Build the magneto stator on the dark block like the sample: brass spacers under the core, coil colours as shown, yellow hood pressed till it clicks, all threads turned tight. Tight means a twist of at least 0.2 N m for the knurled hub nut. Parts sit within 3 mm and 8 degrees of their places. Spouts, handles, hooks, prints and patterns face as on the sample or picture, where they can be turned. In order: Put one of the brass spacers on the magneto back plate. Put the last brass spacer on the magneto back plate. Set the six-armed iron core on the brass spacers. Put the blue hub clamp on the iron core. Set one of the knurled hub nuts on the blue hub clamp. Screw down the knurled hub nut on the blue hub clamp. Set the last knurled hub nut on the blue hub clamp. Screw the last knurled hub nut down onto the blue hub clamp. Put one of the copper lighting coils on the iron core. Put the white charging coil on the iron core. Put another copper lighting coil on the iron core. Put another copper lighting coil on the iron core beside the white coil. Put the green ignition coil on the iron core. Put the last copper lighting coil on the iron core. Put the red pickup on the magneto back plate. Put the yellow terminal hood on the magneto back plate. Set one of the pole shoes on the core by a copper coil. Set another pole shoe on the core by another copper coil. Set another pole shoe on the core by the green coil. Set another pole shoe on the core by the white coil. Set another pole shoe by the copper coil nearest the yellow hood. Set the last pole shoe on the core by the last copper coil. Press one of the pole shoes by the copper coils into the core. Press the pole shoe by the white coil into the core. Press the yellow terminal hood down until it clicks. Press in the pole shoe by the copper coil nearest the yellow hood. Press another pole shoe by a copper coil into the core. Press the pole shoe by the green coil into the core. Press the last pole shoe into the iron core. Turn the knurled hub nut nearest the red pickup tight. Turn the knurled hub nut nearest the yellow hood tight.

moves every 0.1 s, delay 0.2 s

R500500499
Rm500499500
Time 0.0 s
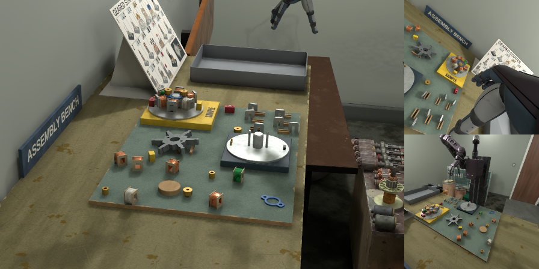C525 R559616644500600500405500530080t513490603i518589604m503590605r489590602l476588586e605545695

Ri498500500m500484499r500491501l500498501
Ri496500500m500463488r500464495l502480506
Ri496500500m501453468r502446473l505455497
Ri497500500m502464463r502456456l506448473
Rm502484473l504466460
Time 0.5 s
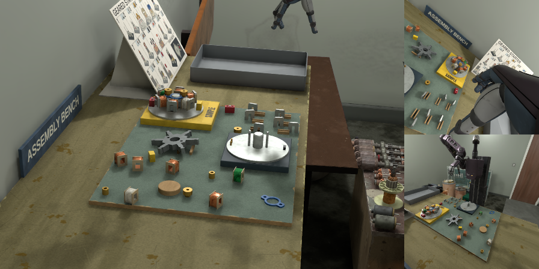C525 R559616644500600500405500530069t513490603i514589604m504553593r489554597l478566591e605545695

Rm501496488
Rm500498494l500500488
Rm500499496r500500498l501500497
R501500498m500500497r500500498l501500498
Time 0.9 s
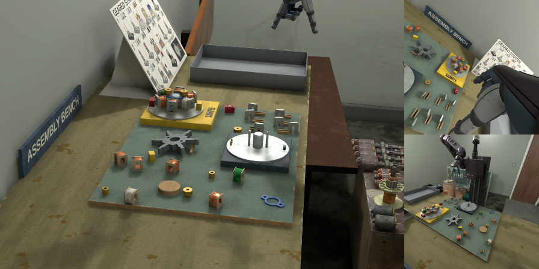C525 R559616644500600500405500530061t513489603i513589604m505537565r491533559l482532553e605545695

R503502496497502498500
R505504493492505496500r500500498e500500500
R508507488487509494500
R512509483482514491500l500501499e499500500
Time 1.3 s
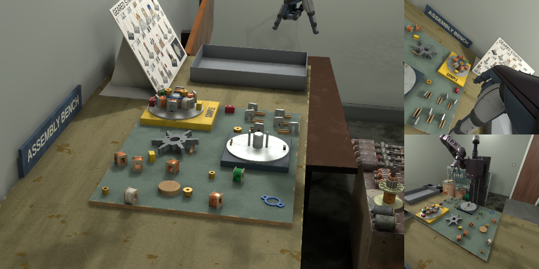C525 R560617643502600497405503532061t513489603i513589604m505537563r491533558l483532551e605545695

R515509478477519487500e499501500
R516507473472524484500r500501499e500501500
R516505468468529482500e498503502
R514500465465535479500e498503502
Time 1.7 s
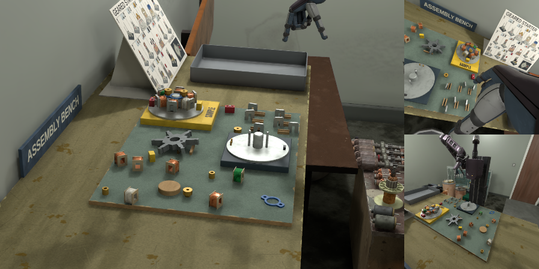C525 R566620636513594469416527548061t513489603i513589604m505537562r491533556l482533550e605545695

R511494462463541475500e497503502
R505487461461547471500e497504503
R498482462460551468500e497504503
R488477466459557464500e497505503
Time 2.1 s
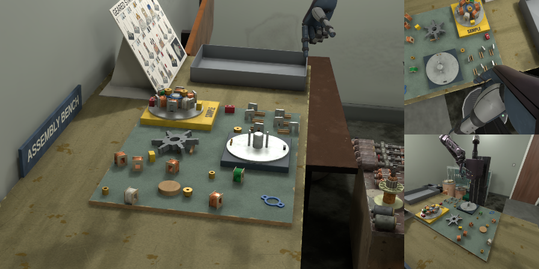C525 R571618620509563422462574555061t513489603i513589604m505537562r492534556l482533550e604546695

R478475473459560460500e496505503
R469474482459563456500e496506504
R461477493459564454500e496506504
R456481504458565453500
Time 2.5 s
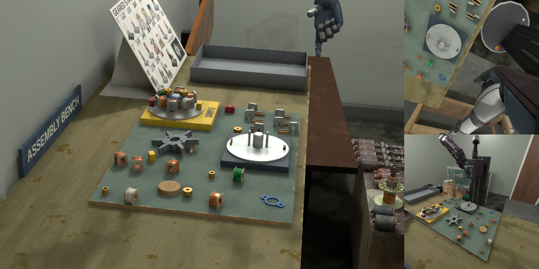C525 R564608607458521412538592504061t513489603i513589604m505537562r492534556l482533550e603547696

R454489515458565453500
R455496525458565454500
R459504533458565455500
R466511539459564458500
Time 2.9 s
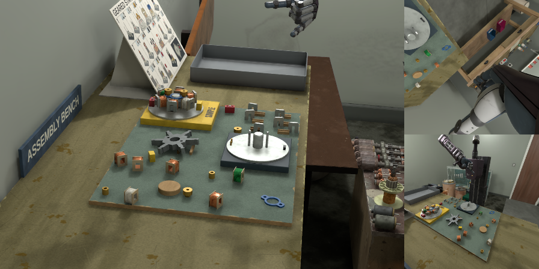C525 R544602611412531463546534418061t513489603i513589604m505537562r492534556l482533550e601549697

R474517543461563461500
R482522544464561465500e497504501
R491524543468558469500e498502499
R499524541472555473500e498501499
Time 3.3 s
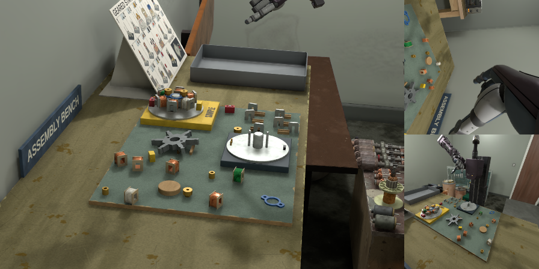C525 R531608629433574508463476410061t513489603i513589604m505537562r492534556l482533550e600551698

R505523537477551477500e498502500
R509522533481547480500e498502500
R512519527485542484500e498502499
R514516522489535487500e498502499
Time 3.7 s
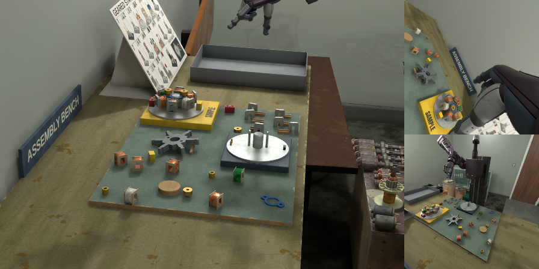C525 R533620647479597509404481480061t513489603i513589604m505537562r492534556l482533550e599553699

R513512516492528489500
R511509512495522492500
R507506507497515495500
R504503503499507497500
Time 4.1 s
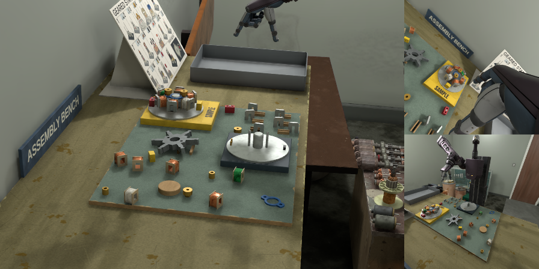C525 R538625654496600501402496521061t513489603i513589604m505537562r492534556l482533550e599553699

hold
R501499499500500500500
hold
hold
hold
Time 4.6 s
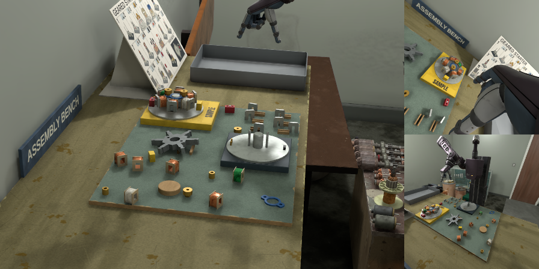C525 R539626656500600500405500530061t513489603i513589604m505537562r492534556l482533550e598554699

hold
R501500498
hold
hold
R500499498
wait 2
B500503500
B500510501
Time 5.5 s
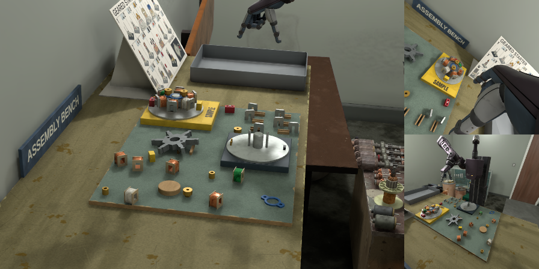C525 R539626655500600500405500530061t513489603i513589604m505537562r492534556l482533550e598554699

B500520502
B500530503
B501539504
B501547505
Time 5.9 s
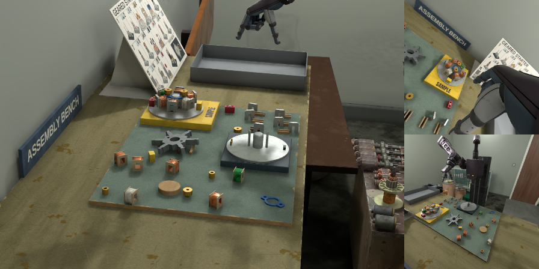C525 R537626649500600500405500530061t513489603i513589604m505537562r492534556l482533550e596554691

B501553505
B500560506
B501565507
B501570507
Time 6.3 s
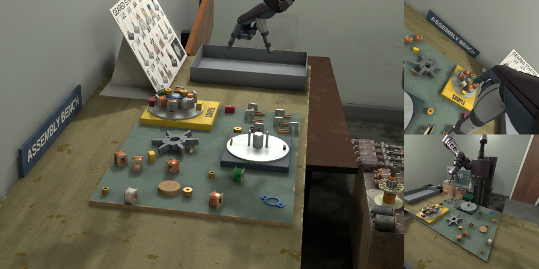C525 R530626627500600500404500528061t513489603i513589604m505537562r492534556l482533550e588554671

B501572507
B500574507
B500575508
B501574507
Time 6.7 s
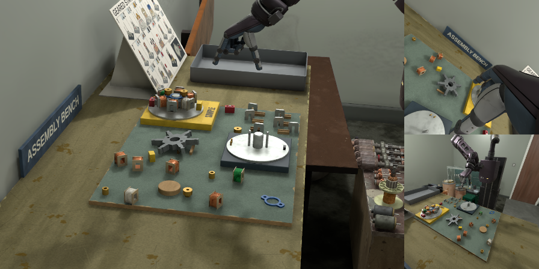C525 R522626600500600500404500527061t513489603i513589604m505537562r492534556l482533550e581554649

B501572507
B501569507
R501500501 B501565507
B501559506
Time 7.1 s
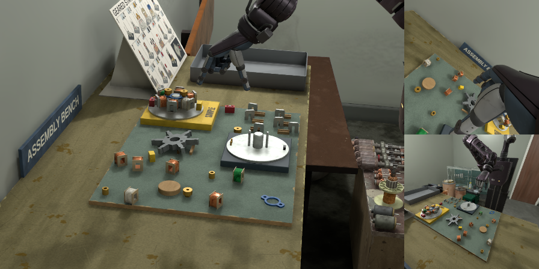C525 R513626568500600500403500525061t513489603i513589604m505537562r492534556l482533550e571554619

B500553505
B500546505
B500538504
B501530503
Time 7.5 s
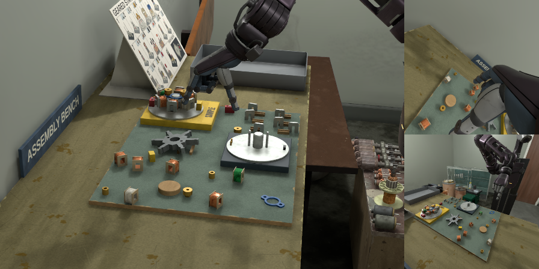C525 R507626543500600500403500523061t513489603i513589604m505537562r492534556l482533550e563554594

B501521502
B500511501
hold
hold
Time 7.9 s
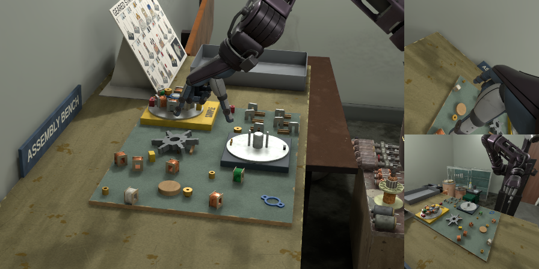C525 R504626531500600500403500522061t513489603i513589604m505537562r492534556l482533550e559554580

hold
hold
hold
hold
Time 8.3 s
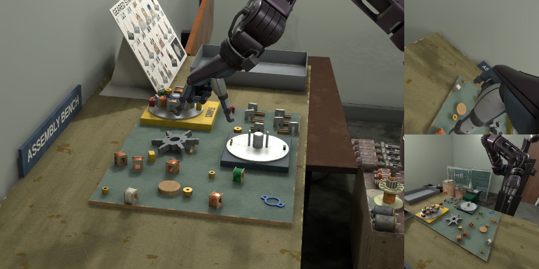C525 R504626532500600500403500522061t513489603i513589604m505537562r492534556l482533550e559554580

hold
hold
R495502502
R488507506499501500500t500505501i500495501
R477517511498501501500t500512501i500489501
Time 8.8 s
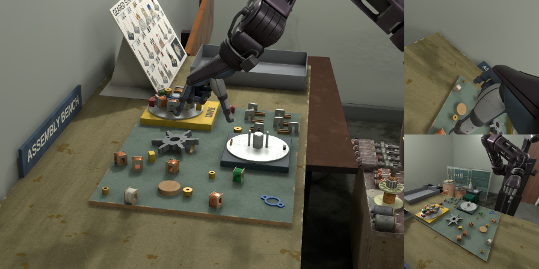C525 R504626532500600500403500522061t513489603i513589604m505537562r492534556l482533550e559554580

R470526515497502501500t500513501i500485501
R466532517496502501500t500513500i500487500
R465533518496502501500t500512500i500487500
R465533518496502502500t500513500i500488500e485539510
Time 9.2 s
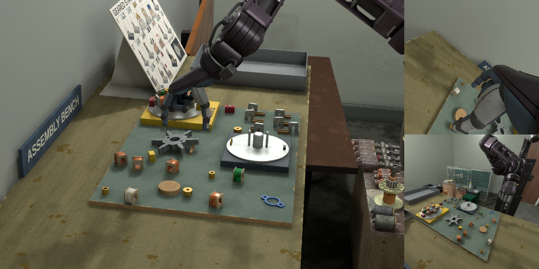C525 R494634536500600497403500524042t513501605i513576605m505537562r492534556l482533550e555560582

R464533519497502502500t500513500i500488500
R465533519497502502500t500510500i500495500
R465533517497501502500i500495500
R465532517496502502500t501507498i501489498m500500499r500500499
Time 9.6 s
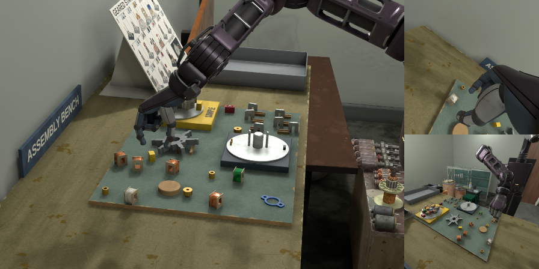C525 R479648544498600491404501527020t513516605i513561605m505537562r492534556l482533550e549575584

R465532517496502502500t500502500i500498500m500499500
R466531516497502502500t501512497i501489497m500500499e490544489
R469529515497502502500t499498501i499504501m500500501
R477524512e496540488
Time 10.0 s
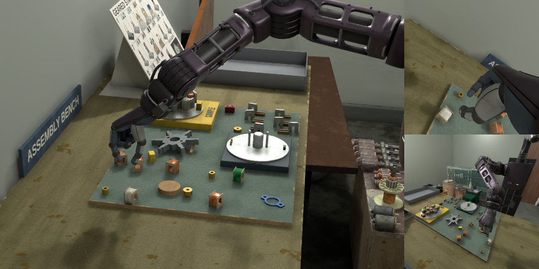C525 R465661551497599486404501529010t513522604i514555605m505536562r492534555l482533550e544590582

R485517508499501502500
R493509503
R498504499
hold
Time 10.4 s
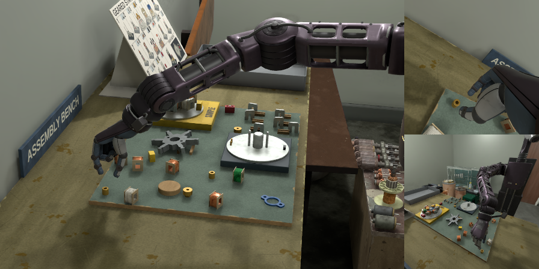C525 R456670555495599484405500530013t513521605i513557605m505537563r492534555l482533550e542606578

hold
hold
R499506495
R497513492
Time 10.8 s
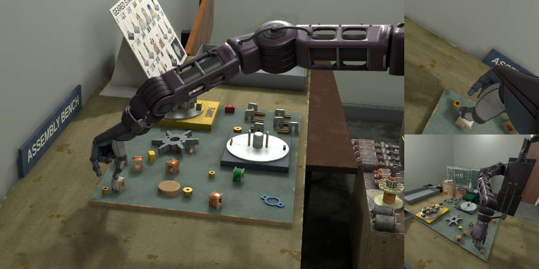C525 R455671555495599484405500530013t512521605i513557605m505537563r492534555l482533550e541607577

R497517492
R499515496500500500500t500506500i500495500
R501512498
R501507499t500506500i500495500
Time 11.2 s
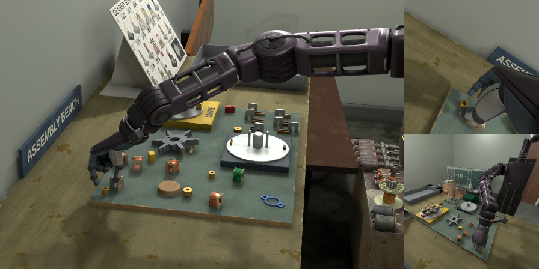C525 R454677553495598484405500530012t512522605i513557605m505537563r492534555l482533550e541612572

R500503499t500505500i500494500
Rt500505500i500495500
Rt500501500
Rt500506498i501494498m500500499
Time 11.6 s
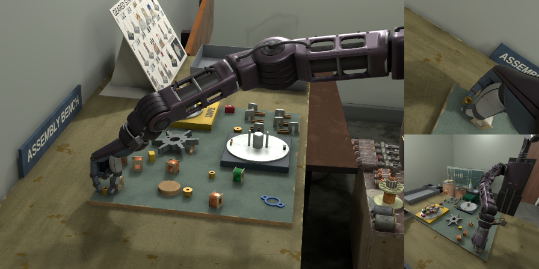C525 R454679553495598484405500530004t513527605i513551606m505537563r492534555l482533550e541614571

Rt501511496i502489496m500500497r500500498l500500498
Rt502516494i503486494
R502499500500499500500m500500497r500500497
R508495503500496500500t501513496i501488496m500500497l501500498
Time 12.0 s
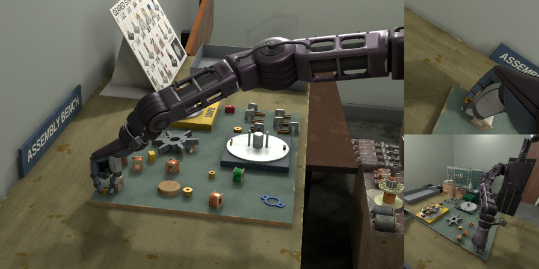C525 R454679553495598483405500530001t513529604i514549605m505537561r492534554l482533548e541614571

R515490508500492500500t501508498i500492498r500500498
R528488517500485500500t501506498i500493498m500500497r500500498l500500498
R539489523500479500500t501507498i501492497r500500498l500500498e523480557
R545490527500476500500t502509497i502490496m500500497r500500498e531483558
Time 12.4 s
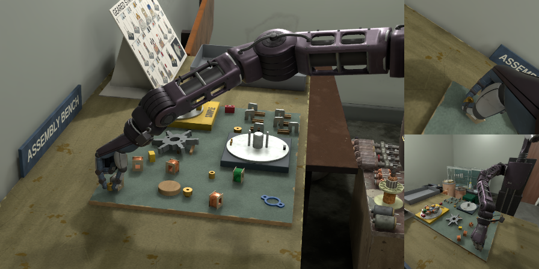C525 R458677555496598483403500523001t512529604i513550606m505537558r492534552l483533547e542611577

R547490527499475500500t502511496i502490496r500501498l500501498e535488553
R547490526499474500500t502513496i502488496m500500498
R546489526500474500500t502514495i502487495m500501498r500501498
R545489526500474499500t502515495i502486495l500501499
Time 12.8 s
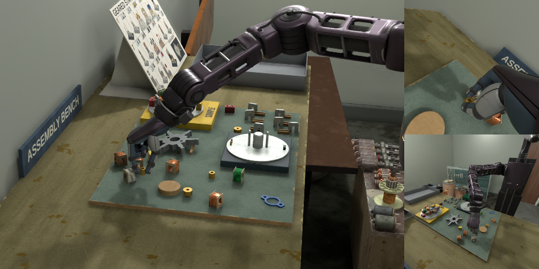C525 R476673567501598482401499490001t513529604i514549605m505537555r492534549l482534544e553605599

R546490526500474499500r500501499
R547490526500474499500m500500499
R547490526500474500500i502485494
R546490526500474500500
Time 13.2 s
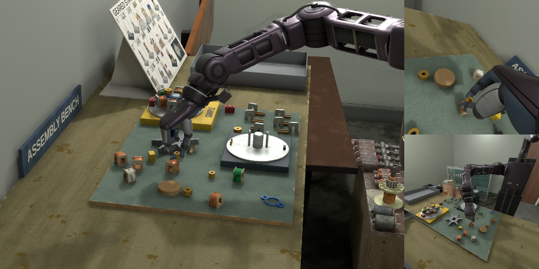C525 R494669578507599485410500456001t513530604i513549605m506538553r492535548l482535543e568606615

R546490526499473499500r499501499
R546489526499474499500
R546490526500474499500e525497510
R544490525500475500500e522495508
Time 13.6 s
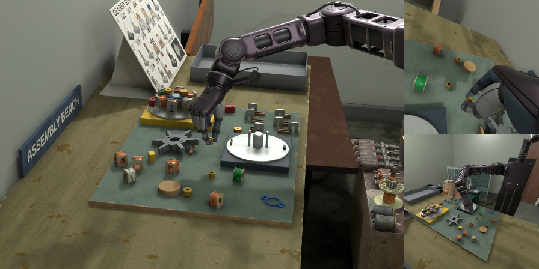C525 R512665590512599488432500427001t513530604i513549605m506538553r491536547l482535543e583608624

R540492523500477499500e520496506
R531495517500483499500e513498504
R521499511500488499500e510498503
R510501505t502512496i502487495e503500501
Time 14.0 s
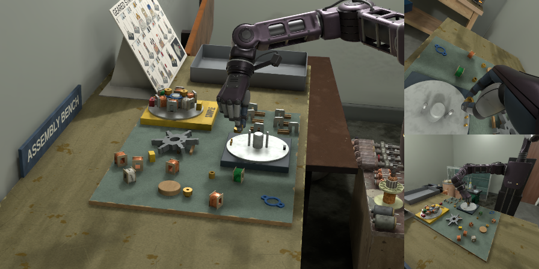C525 R529662600515599493458500409001t513530604i513549605m506538553r491536547l482535543e593606627

R503502501t501507498i501492497
Rt501506498i501493498m500500501
Rr500500501
Ri501493498m500500502l501500501
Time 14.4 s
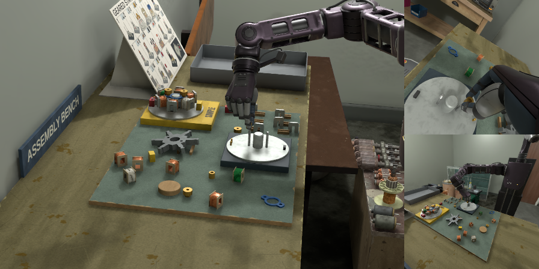C525 R532662602516598494465500406002t513529604i513549605m506538553r491536547l482535543e595606628

hold
R501500499
R502500499499499500500
R503500500498500500500
R502500500498500499500
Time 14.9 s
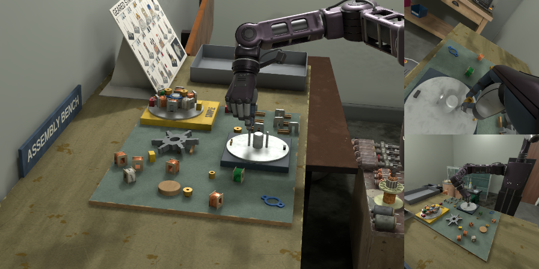C525 R532662602517598494465500406002t513529604i513550605m506538554r491536548l482535544e595606628

R501501499
R500502498
R500503499
R500503499
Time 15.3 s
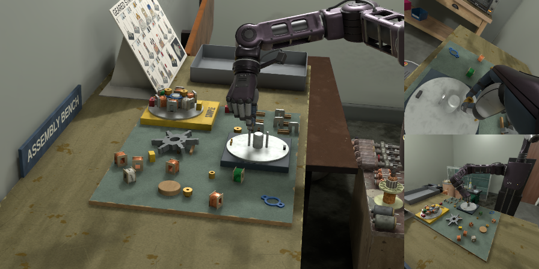C525 R533663603517598491466498406002t513529604i513550605m506538555r491536548l482535544e595607628

R501504499
R501505499
R500506499
R500506499
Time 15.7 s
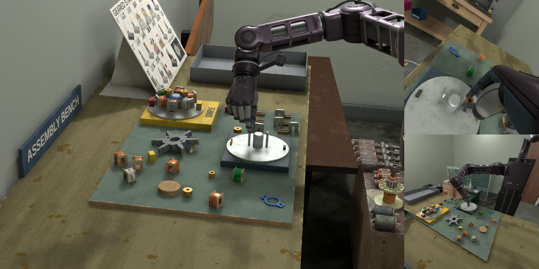C525 R533664603517598491466498406002t513529604i513550606m506538555r491536548l482535544e595607628

R500505499
R501505499
R501505499
R500505499
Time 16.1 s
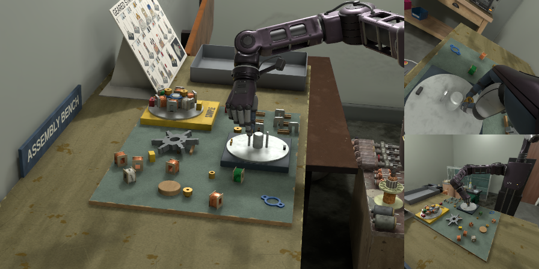C525 R533667603518598491466498406002t513529604i513550606m506538555r491536548l482535544e594608628

R500505499
R500505499
R501505499
R501505499
